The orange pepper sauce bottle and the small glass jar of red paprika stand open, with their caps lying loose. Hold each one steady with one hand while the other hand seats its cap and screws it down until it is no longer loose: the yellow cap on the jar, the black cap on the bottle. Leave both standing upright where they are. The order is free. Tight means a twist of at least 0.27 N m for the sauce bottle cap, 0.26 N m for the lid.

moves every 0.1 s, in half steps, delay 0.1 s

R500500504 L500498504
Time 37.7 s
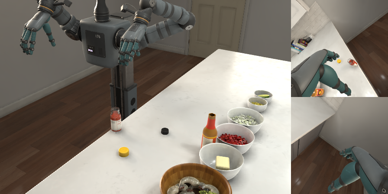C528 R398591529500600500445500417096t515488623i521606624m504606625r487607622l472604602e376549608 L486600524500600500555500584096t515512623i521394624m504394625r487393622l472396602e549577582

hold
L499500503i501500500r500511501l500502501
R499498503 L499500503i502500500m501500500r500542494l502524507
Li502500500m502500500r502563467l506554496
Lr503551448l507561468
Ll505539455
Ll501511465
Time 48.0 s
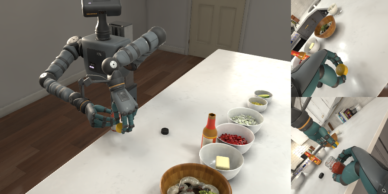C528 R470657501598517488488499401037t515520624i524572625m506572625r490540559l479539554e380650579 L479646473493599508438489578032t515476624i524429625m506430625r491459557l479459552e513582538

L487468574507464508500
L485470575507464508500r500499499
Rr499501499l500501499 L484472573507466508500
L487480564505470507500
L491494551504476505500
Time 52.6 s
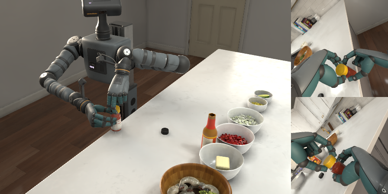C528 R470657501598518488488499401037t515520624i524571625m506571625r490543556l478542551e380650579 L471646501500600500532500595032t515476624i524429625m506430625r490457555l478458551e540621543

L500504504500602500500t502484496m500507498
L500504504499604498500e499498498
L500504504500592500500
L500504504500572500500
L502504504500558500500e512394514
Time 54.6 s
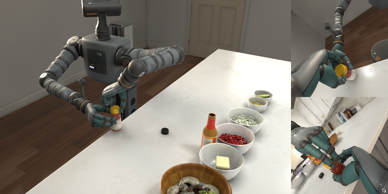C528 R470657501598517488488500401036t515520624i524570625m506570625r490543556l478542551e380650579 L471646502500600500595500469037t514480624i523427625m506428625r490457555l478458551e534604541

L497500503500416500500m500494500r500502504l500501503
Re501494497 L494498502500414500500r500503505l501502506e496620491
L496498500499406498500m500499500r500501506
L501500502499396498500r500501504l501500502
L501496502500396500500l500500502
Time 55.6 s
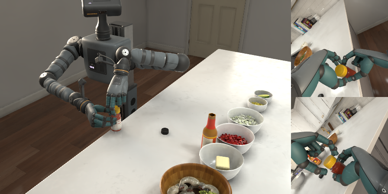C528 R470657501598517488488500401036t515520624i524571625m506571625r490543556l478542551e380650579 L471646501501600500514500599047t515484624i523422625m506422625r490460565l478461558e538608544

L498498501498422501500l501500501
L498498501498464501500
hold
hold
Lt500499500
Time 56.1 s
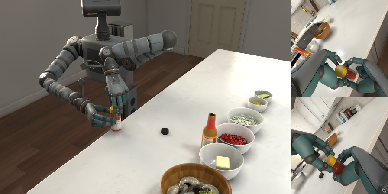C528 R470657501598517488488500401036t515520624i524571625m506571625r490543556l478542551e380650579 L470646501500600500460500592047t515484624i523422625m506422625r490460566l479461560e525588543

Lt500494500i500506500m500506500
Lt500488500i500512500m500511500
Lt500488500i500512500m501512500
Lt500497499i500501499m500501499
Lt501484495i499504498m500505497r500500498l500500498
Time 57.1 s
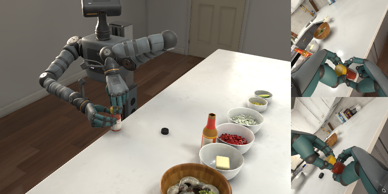C528 R470657501598517488488500401035t515520624i524571625m506571625r490543556l478542551e380650579 L470646501500600500461500592031t516476624i523431625m506429625r490460563l479461557e525588543

L502498504500580500500i499515496r500500497l500500498
L500500504500586500500
L498500505499586498500m499515495r500499497l500499498
L498500505499588498500e507652486
L498500505500588500500
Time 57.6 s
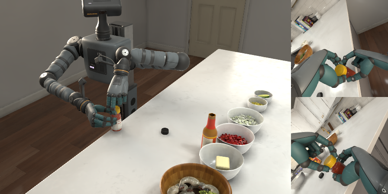C528 R470657501598518488488500401036t515520624i524571625m506571625r490543556l478542551e380650579 L471646501500600500528500596031t517476624i524431625m506430625r491460559l479460554e540616544

L500500504500588500500t501468488r499499498l500499498e490574496
R500500504500500500500 L500500504497574499500
L500500504498554501500
L500498504500542500500r500498499l500499499
L500498504500538500500
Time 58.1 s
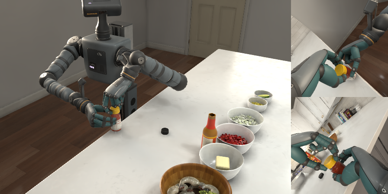C528 R470657501598517488488500401036t515520624i524571625m506571625r490543556l478542551e380650579 L470646502500600500583500555030t518475624i524431625m505430625r490459556l478459551e538635542

L500500504498530501500t497469488
L500500504498520501500
L500498504500514500500
L500498504499512498500t494469489i498516495
L500500504500512500500
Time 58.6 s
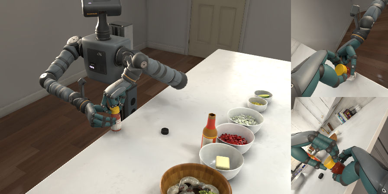C528 R469657501598517487487499401036t515520624i524570625m506570625r490543556l478542551e380651580 L470646502500600500594500534029t520475624i524431625m505431625r490457556l478458551e538632542

L500500506500512500500
L502498506500514500500
L502498504500514500500t492469488
L500500504500512500500
L500500506500512500500
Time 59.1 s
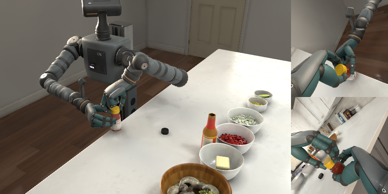C528 R470657501598518487487499401036t516519624i524570625m506570624r490543556l478542551e380651580 L470646501500600500597500524030t520475624i523431625m505431625r490457556l478458551e538629542

R502498506t501535489m500486496 L500500506500514500500
L500500504500514500500t491470488
L502500504500514500500
L502500506498514501500e503464507
L502500506498510501500t489470488m502515494
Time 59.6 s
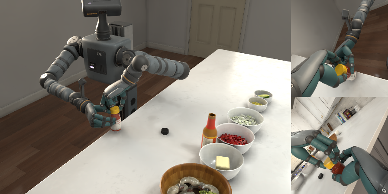C528 R469657500598518487487500401036t516519625i524569625m506569624r490543556l478542551e380651580 L470646501500600500599500513029t520475624i523431625m504431625r490457556l478458551e540620543

hold
hold
hold
L500498506
Rt500526494i499489498m500491498 Lt492478493i499511497m500510496
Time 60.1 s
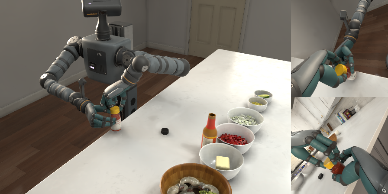C528 R470657500598518487487500401036t516519625i524569625m506569624r490543556l478542551e380652580 L470646501500600500599500510030t519475624i523431625m506431625r490457556l478458551e540618544

Rt500508499i500497500m500497500 Lt497493498i500503499m500503499
Rt500499500i500501500m500501500 L502500506500502500500t500501500i500499500m500499500
Rt500499500i500501500 Lt500501500i500499500
R500498506497498499500t500499500i500502500m500502500 Lt499501500i500498500m500498500
Rt500498500i500502500m500502500 Lt498502500i500498500m500497500
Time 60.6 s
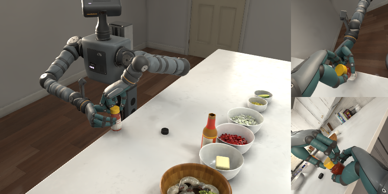C528 R470657501598518487487500401040t516516625i524571625m506571624r490543556l478542551e380651580 L470646502500600500599500510034t521478624i524429625m506429625r490457556l478458551e540618544

R491498506500498500500t500494499i500507500m500507500r500499502l500499501 L502494504500498500500t497506500i500494500m500493500r500501502l500501501
R463492511t499491499i500512500m500514501r500498504l501498503 L507470501500486500500t495507500i500496500m501495500r500502504l500501503e500500500
R434484523501500502500t499489499i500516500m500517501r500497505l501498506 L516446498500472500500t496504500i500497500r500503505l501502506e500500500
R431470548502500506500t499493500i500510500m500510501r500499506l500500504 L529442492500466500500r500501506l501501504e503508501
R453458571503498512500t500497500l500500502 L542450487500464500500t499499500
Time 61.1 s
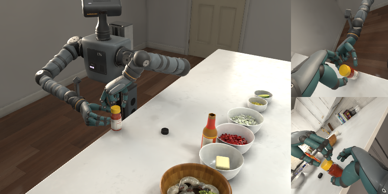C528 R462655503598518488488499401062t515508624i524584625m506585625r490541560l478540554e373646582 L472640501500600500598500521046t516484624i524424625m506423625r490459559l478459554e540618544

R498450581502496514500i500501500r500500504l500500502 L552458483500464500500r500500503l500500502
R538448577500496517500r500500502e494494502 L556464479499464498500r500500502
R569452563500496517500r500500502e524490475 L560470478499464498500r500500502
R584462548502496514500l501500501e547484455 L560474478499464498500r500500502l500500502
R586488536502498514500e557490453 L559476476500464500500
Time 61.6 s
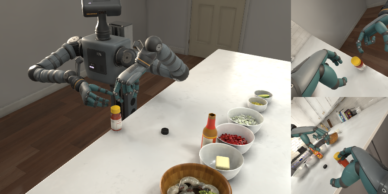C528 R464643521594531490490500401069t515504624i524589625m506588625r490540565l478540558e366643586 L486629495500600500585500552045t515483624i524424625m506423625r490459565l478460557e539624542

R572512529501498513500e555504465 L559476476499464498500
R544536519500498511500l500499501e536514483 L559480476499464498500l501501501
R516546508501498508500 L560482478499464498500
R502530504 L561486475499464498500
L563488474499464498500
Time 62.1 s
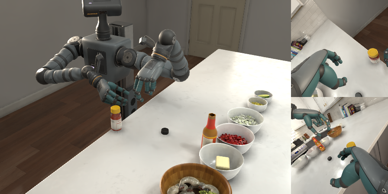C528 R480648527590542493492500400069t515504624i524589625m506588625r490540566l479539559e377645579 L503623487500600500562500578045t515483624i524424625m506423625r490460566l479461560e539623543

L563492474500464500500
L563494474500464500500
L561496475499464498500
L561498475499464498500
L563498474499464498500
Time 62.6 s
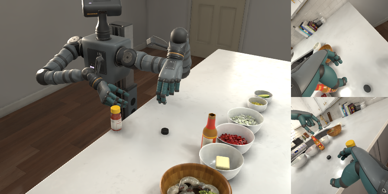C528 R480649527590542493492500400069t515504624i524589625m506588625r490540566l478539559e377645579 L520621479499600500532500595045t515483624i524424625m506423625r490460566l479461560e540621544

L563498474499464498500
L563500474497464499500
L563500474497464499500
L563498474499464498500
L561498475500464500500
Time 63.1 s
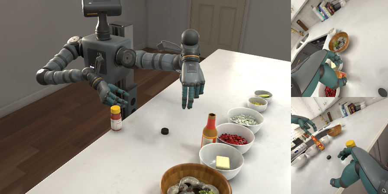C528 R480649527590542493492500400069t515504624i524589625m506588625r490540566l478539559e377645579 L538621470500600500498500600045t515483624i524424625m506423625r490460566l479461560e541613547

L561498475500464500500
L561498475497466499500
L557498477497468499500
L549498482499472498500
L527498491499484498500
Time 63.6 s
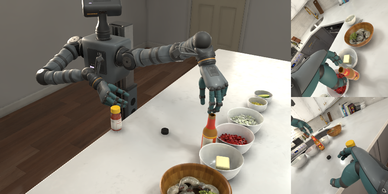C528 R480649527590542493492500400069t515504624i524589625m506588625r490540566l478539559e377645579 L555621462499600500465499594045t515483624i524424625m506423625r490460566l479461560e536600545

hold
hold
hold
hold
hold
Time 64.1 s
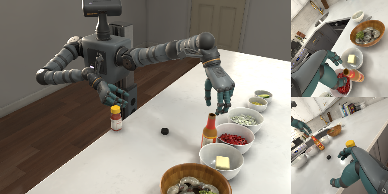C528 R480649527590542493492500400069t515504624i524589625m506588625r490540566l478539559e377645579 L559621460500600500459500591045t515483624i524424625m506423625r490460566l479461560e532598542

L497500508
R498500501 L495500509
hold
hold
hold
L497524508
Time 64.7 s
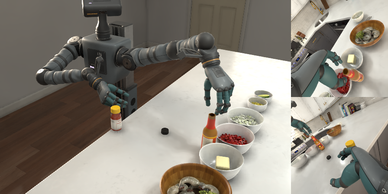C528 R479650527590542493492500400069t515504624i524589625m506588625r490540566l478539559e377645579 L558621461500600500459500591045t515483624i524424625m506423625r490460566l479461560e533598543

L497548510
L497550508
L496538506
L496520506
hold
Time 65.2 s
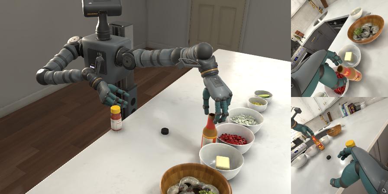C528 R480650527590542493492500400069t515504624i524589625m506588625r490540566l478539559e377645579 L558631461500600500459500591045t515483624i524424625m506423625r490460566l479461560e539607545

hold
hold
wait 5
Lt500495500i500505500m500505500
Lt500489500i500511500m500511500
Lt500489500i500511500m500512500
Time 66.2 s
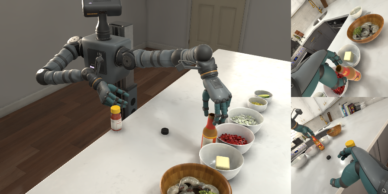C528 R479650527590542493492500400069t515504624i524589625m506588625r490540566l478539559e377645579 L558632461500600500459500591040t515481624i524426625m506425625r490460566l479461560e539608545

Lt500490500i500511500m500512500
Lt499493500i500505500m500505500
Lt499501500i500499500m500504500
Lt500496499i499502499m500502499r500500499l500500499
Lt501490497i499506498m500505498r500500497l500500497
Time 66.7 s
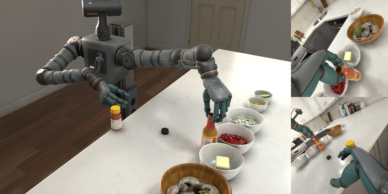C528 R479650527590542493492500400069t515504624i524589625m506588625r490540566l478539559e377645579 L558631461500600500459500591021t515472624i524435626m506437626r490460566l479461560e539608545

Lt502486496i499507498m499506497
Lt501490497i499505499m499504498r500500497l501500497
Lt501489497i499507499m500506498r500500497l501499498
Lr500500497l501499498e499490503
Lt501489497r500500497l500500498
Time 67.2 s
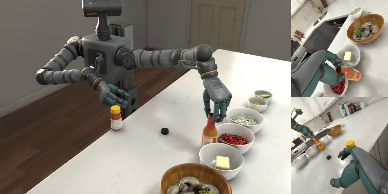C528 R479650527590542493492500400069t515504624i524589625m506588625r490540566l478539559e377645579 L558632461500600500459500591018t515470624i524437626m506437625r490460562l479460555e539608545

Lt501488497i499507498r500500497l500500498e498482505
Ll500500498e496476506
L494490511t502487496m499507497r500499498l500499498
L479474522498502501500
L464464534498506501500t502485496i499508497r499499498l500499499e513496523
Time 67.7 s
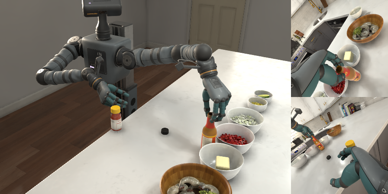C528 R479650527590542493492500400069t515504624i524589625m506588625r490540566l478539559e377645579 L557631462500600500459500591018t515471624i524437626m506438625r491459558l479460552e539604547

L454466547500508500500t502484495i498509497m500508497l500499499e517496532
L450476553500508500500r499499499e521504535
L446484559500508500500r500498499e523508540
L442488565500508500500e521502547
L440492570501508502500
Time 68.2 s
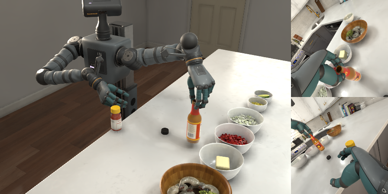C528 R479649527590542493492500400069t515504624i524589625m506588625r490540566l478539559e377645579 L544624474501600500465501594018t516470624i523437625m506438625r490458556l478458551e545604557

L440496570501508502500
L439496568500510500500
L439496568500510500500
L441496567501508502500
L441496567501508502500
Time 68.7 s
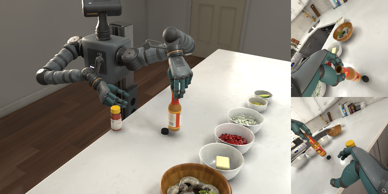C528 R479650527590542493492500400069t515504624i524589625m506588625r490540566l478539559e377645579 L528624493501600499473501596018t516470624i523437625m506438625r490457556l478458551e549603571

L439496568501510502500
L439494568500510500500
L439494568500510500500
L438496566501510502500
L440500565501508502500
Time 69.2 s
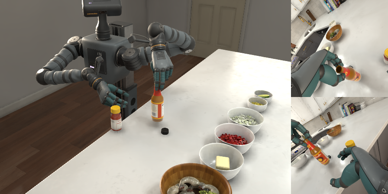C528 R479650527590542493492500400069t515504624i524589625m506588625r490540566l478539559e377645579 L512624511500600499481501598018t516470624i523437625m506438625r490457556l478458551e550603580

L442504565501508502500
L450510557500508500500
L459518547502508499500
L473522528501506502500
L486524514501504502500
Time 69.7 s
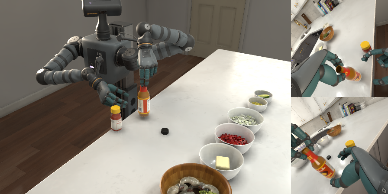C528 R479650527590542493492500400069t515504624i524589625m506588625r490540566l478539559e377645579 L499628526501600500488500599018t516470624i523437625m506438625r490457556l478458551e550603583

L496516506
L499504503500502500500t501484495i499509497
hold
hold
Lt500491498i499505499m500504498
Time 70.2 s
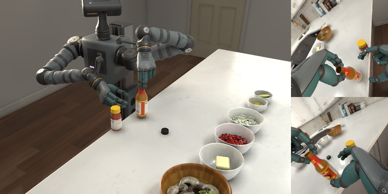C528 R479650527590542493492500400069t515504624i524589625m506588625r490540566l478539559e377645579 L498632526500600500490500599018t516470624i524437625m506438625r490457556l478458551e551605584

L499498503500498500500t500499500i499500500m500501500
Lt500501500i500499500m500499500
Lt500501500i500498500m500498500
Lt500502500i500498500m500498500
L501494502t500502500i500497500m500497500
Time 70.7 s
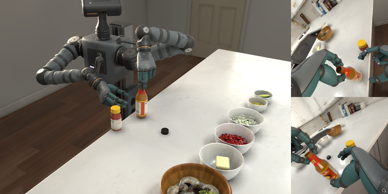C528 R479650527590542493492500400069t515504624i524589625m506588625r490540566l478539559e377645579 L498631526500600500489500599022t515473624i524435626m507436626r490457556l478458551e550604584

L503466501500492500500t500508500i500492500m500491500r500501502l500501502
L507438495500482500500t500511500i500489500m500488500r500502506l500501503
L523444471500474500500t500508500r500501505l501503504
L542466444500472500500r500501503l501501505
L554502431500470500500r500500502l500500503
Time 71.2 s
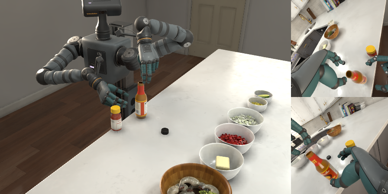C528 R479650527591542493492500400069t515504624i524589625m506588625r490540566l478539559e377645579 L502621521500600500474500597044t515483624i524424626m507424626r490459561l479461555e548597581

L558532429497470499500r500500502l500500503
L555550432497470499500r500500502
L548562437499470498500r500500502l500500502
L541574447499470498500r500500502
L534582456497470499500
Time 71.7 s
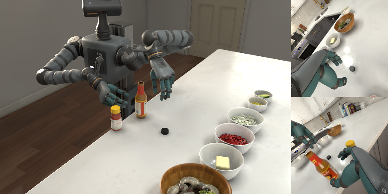C528 R479650527590542493492500400069t515504624i524589625m506588625r490540566l478539559e377645579 L516632502500600501448499585045t515483624i524423626m507423626r490459564l478461559e547596575

L525586471498472501500r500501501
L513584484498476501500r500501501
L505574496497480499500
L501558502499482498500
L499532503
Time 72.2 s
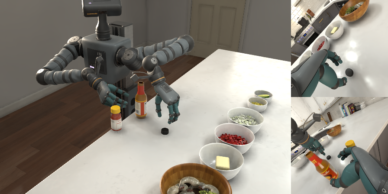C528 R479650527590542493492500400069t515504624i524589625m506588625r490540566l478539559e377645579 L521654496500600500430500571045t515483624i524423626m507423626r490460566l478460559e546599567

hold
hold
hold
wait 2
L500498500
hold
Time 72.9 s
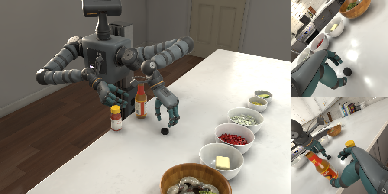C528 R479650527590542493492500400069t515504624i524589625m506588625r490540566l478539559e377645579 L521657495500600500428500569045t515483624i524423626m507423626r490460566l478460559e546600565

hold
L499498503
hold
R503500503 L499502503
R525502503 L499524503
R549506504e540492477 L501546502
R557506503e548488474 L503548501
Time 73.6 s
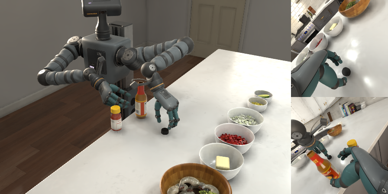C528 R483650527591542493492500400069t515504624i524589625m506588625r490540566l478539559e379646578 L521660495500600500428500569045t515483624i524423626m507423626r490460566l478460559e546601564

R552504500 L502538504
R541504501 L498520505
R531502502 L497504503
R516500502
hold
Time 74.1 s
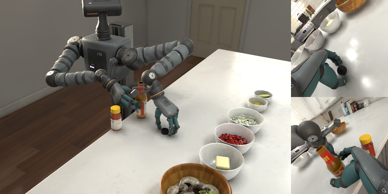C528 R495651526590542493492500400069t515504624i524589625m506588625r490540566l478539559e390645573 L521667495500600500428500569045t515483624i524423626m506423626r490460566l478460559e546602563

R499498503
Lm500500499
Rt500504500i500497500m500497500 Lt500497500i500504500m500503500
Rt500510500i500492500m500492500 Lt500492500i500509500m500509500
Rt500513500i500488500m500488500 Lt500488500i500513500m500512500
Rt500512500i500488500m500488500 Lt500495500i500503500m500504500
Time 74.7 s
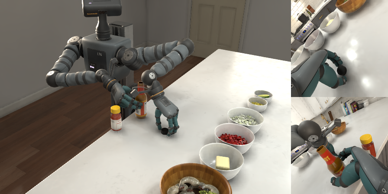C528 R495651526590542493492500400058t515511624i524583625m506583625r490540566l478539559e391645573 L521667495500600500428500569035t515479624i524428626m506429626r490460566l478460559e546602562

Rt500510500i500489500m500489500 Lt500495499i500504499m500502499
Rt500501500i499500500m500499500 Lt501490497i499506498m500504498r500500497l501500498
Rt500509499i499498499m500497498r500500498l501501498 Lt501484495i499509497m499508497
Rt501516497i499495498m500495497r500500497 Lt501486496i499509498r500500497l501500497
Rt501517497i500493499m500493498l501500497 L499494503500498500500t501486497r500500497
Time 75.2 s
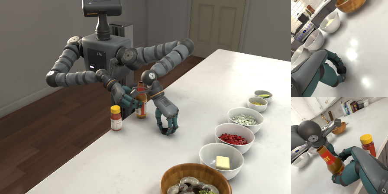C528 R495651526590542493492500400047t515516624i523577625m506577625r490541565l479539558e391645573 L521667495500600500428500569024t515472623i524433625m506434625r490460563l479460558e546602562

Rt501518497i499491499m500491498r500500497l500500498 L498464505502488504500m500507498r500500497l500500498
Rm499490498r500500497l500500498 L495430509502480506500r500500497l500500498
Rr500500497l500500498 L489410520505474507500t502486496r500500497l500499498
Rr500500497l501501498 L482402529507472508500e492486490
L479402534506470510500r500499498l500499498e480456498
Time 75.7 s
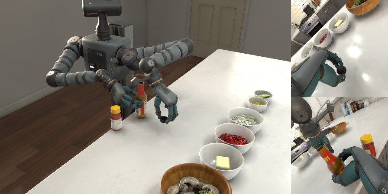C528 R495651526590542493492500400045t515517624i523577625m506577625r490540560l479540555e391645573 L519652498495600503418495557023t515472624i524434625m506434625r490460559l479460554e546602562

Ri500491499m500491498r500501497l500501498 L475404540506470510500e468426513
L469408547506470510500e457410526
L461416553504470509500r499499499l500499498e453416534
Rr499501498l500501498 L454430562502470510500e463440530
L452444569503472512500e473460528
